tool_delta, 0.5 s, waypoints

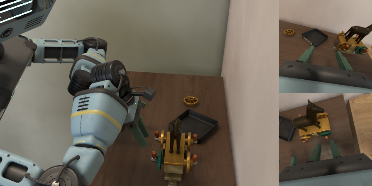R 9 621 794, 42 90 -5, -13 0 -99, 30. L -1 656 979, 90 42 -12, -14 0 -99, 72. Base. Camera 761, 0 51 86, 100 0 0

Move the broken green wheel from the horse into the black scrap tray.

R500504554499500501500 L500500500 B500500500
